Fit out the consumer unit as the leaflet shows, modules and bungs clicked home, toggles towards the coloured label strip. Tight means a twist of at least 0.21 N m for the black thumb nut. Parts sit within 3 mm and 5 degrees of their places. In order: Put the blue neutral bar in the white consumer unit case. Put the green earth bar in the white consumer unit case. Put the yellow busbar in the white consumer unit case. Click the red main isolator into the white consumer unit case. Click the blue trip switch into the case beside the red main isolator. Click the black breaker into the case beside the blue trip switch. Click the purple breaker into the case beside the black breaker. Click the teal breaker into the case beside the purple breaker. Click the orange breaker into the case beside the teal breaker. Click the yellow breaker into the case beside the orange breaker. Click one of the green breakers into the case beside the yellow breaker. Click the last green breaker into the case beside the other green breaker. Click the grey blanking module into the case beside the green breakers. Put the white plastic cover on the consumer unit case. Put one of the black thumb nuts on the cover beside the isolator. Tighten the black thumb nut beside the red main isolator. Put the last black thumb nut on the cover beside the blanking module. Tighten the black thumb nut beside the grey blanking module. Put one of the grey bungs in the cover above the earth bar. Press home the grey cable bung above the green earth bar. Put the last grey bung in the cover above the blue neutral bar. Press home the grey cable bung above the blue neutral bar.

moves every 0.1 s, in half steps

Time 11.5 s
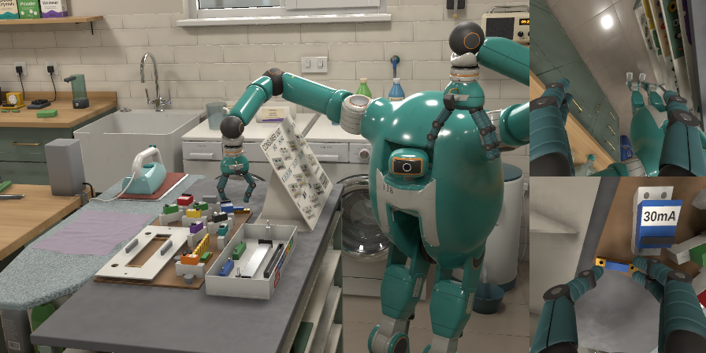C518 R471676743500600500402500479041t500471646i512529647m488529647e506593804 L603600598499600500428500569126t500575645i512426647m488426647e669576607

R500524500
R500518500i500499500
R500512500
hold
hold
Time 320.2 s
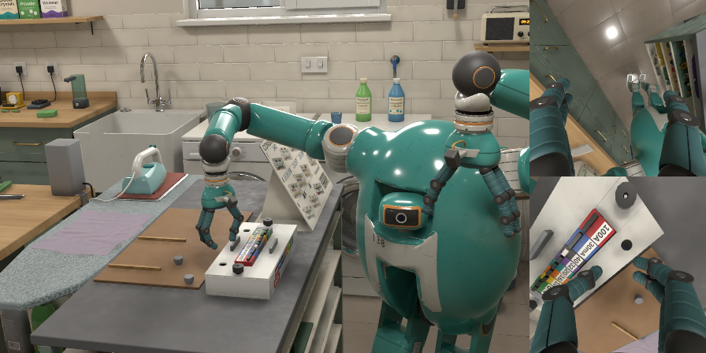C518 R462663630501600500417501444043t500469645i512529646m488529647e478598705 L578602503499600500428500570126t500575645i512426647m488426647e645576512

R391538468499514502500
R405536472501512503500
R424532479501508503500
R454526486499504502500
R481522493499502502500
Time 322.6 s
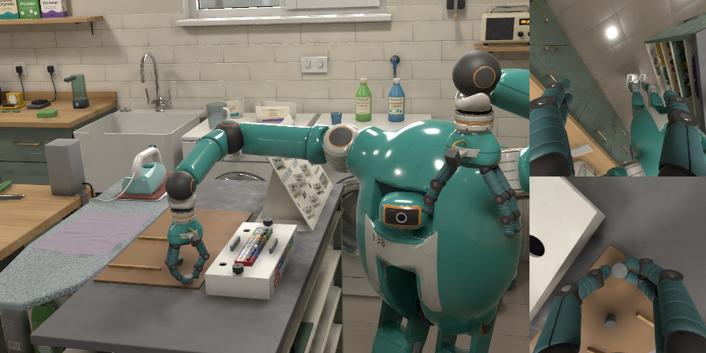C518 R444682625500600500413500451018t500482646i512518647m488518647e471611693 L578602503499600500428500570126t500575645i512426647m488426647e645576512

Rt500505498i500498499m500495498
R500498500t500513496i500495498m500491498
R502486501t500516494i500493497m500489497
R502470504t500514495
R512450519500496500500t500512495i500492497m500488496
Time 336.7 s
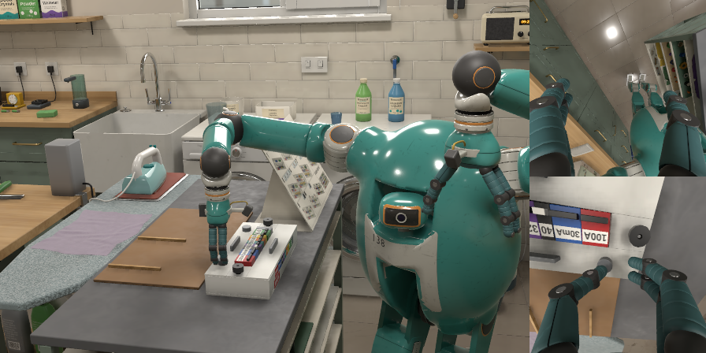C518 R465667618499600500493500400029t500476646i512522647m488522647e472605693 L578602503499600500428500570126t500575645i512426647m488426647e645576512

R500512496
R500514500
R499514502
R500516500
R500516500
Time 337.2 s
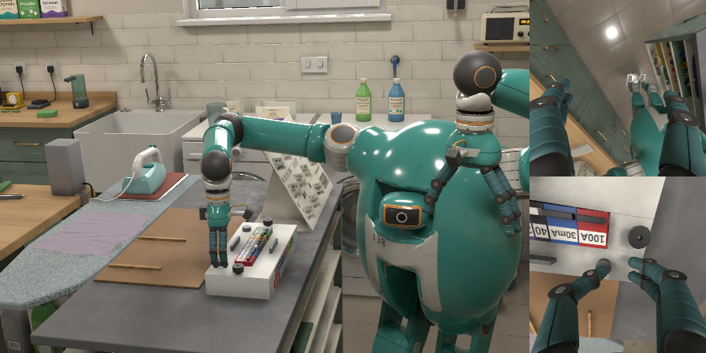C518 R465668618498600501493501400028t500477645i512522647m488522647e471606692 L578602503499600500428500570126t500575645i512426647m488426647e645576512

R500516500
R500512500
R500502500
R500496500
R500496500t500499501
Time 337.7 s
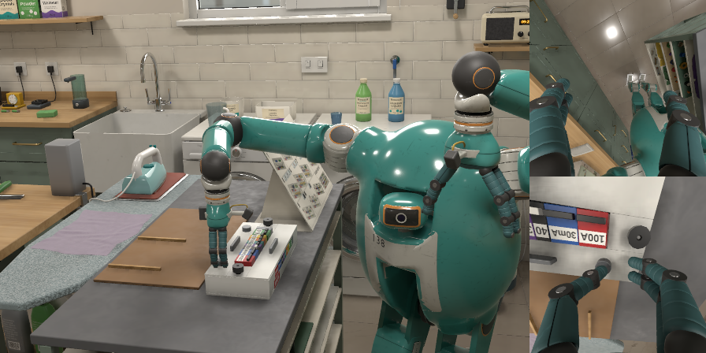C518 R465668618499600501493501400029t500477646i512522647m488522647e471606692 L577603503500600500428500570126t500575645i512426647m488426647e645576512

hold
hold
hold
R500488500t500495500i500506500m500506500
R500472500t500490500i500511500m500511500
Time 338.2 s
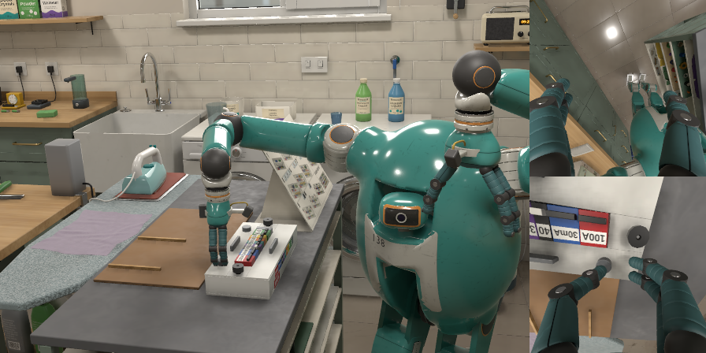C518 R465667618498600500493500400031t500475646i512523647m488523647e471606692 L578602503499600500428500570126t500575645i512426647m488426647e645576512

R500446500i500510500
R500424500
R505406499t500497499
R514400497e503464488
R530404493
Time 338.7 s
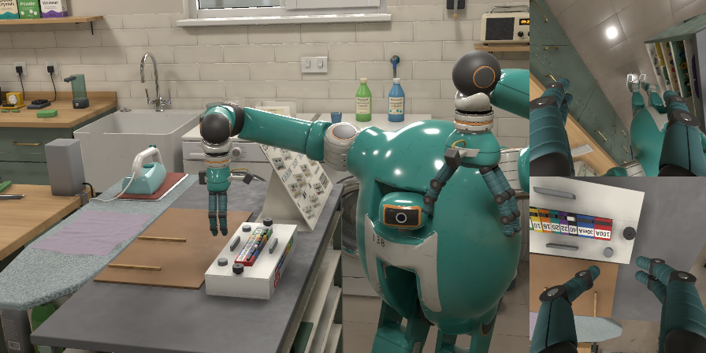C518 R467643617498600500493500400050t500466645i512533647m488533647e472599691 L578602503499600500428500570126t500575645i512426647m488426647e645576512

R546416490
R552440487
R548462487
R534478490
R522488495
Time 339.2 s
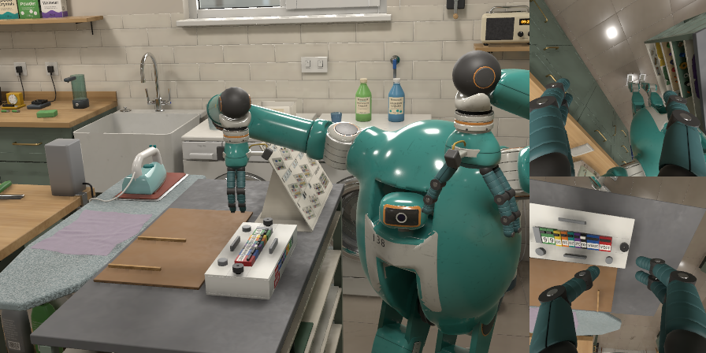C518 R479631615498600500493500400051t500465645i512533647m488533647e472594686 L578602503499600500428500570126t500575645i512426647m488426647e645576512

R511496497
hold
R500500500
hold
hold
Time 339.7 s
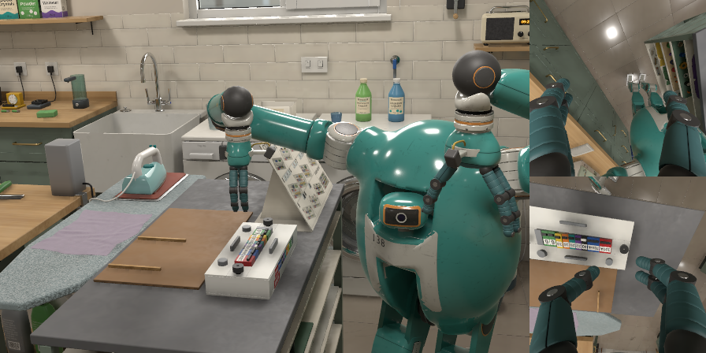C518 R480630614498600500493500400051t500465645i512533647m488533647e471594685 L578602503499600500428500570126t500575645i512426647m488426647e645576512

hold
hold
hold
hold
hold
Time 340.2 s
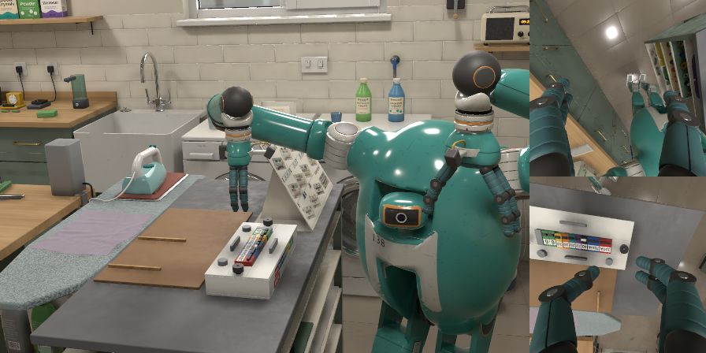C518 R480630614498600500493500400051t500465645i512533647m488533647e471594685 L578602503499600500428500570126t500575645i512426647m488426647e645576512

done
